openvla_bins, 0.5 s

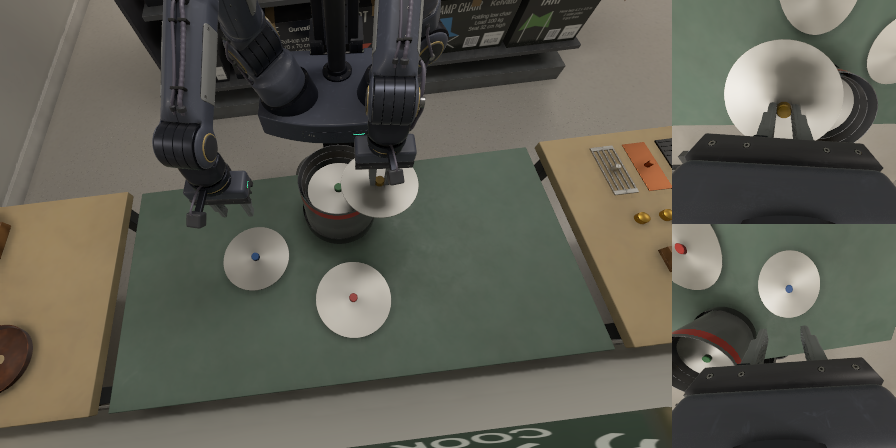R -214 -29 671, 4 39 92, -100 3 3, 47. L 96 -98 680, 5 40 92, -100 3 4, 21. Base. Camera 831, -4 -40 -92

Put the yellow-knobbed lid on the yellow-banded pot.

128 128 128 128 128 128 109 90 122 141 128 128 128 1 128 128 128
